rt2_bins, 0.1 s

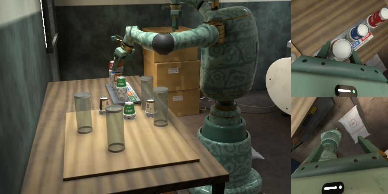R 350 -264 327, 0 0 -100, 0 -100 0, 110. L 574 248 172, 48 -16 -86, -33 -94 -1, 56. Base. Camera 22 1720 519, 25 -92 -31, -97 -26 -2

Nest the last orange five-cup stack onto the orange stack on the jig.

0 128 128 128 128 128 128 0 128 129 116 128 128 128 132 128 128 128
